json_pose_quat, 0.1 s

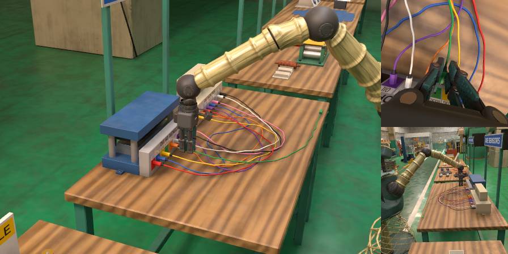R 866 -384 921, 0 1 -100, 65 76 0, 13. Base. Camera 1402 1054 1715, -32 -85 -42, -94 35 2
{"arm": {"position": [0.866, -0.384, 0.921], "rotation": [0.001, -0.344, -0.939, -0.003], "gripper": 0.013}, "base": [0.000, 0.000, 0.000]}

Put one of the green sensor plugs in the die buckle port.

{"arm": {"position": [0.882, -0.404, 0.908], "rotation": [-0.003, -0.356, -0.935, -0.002], "gripper": 0.000}}
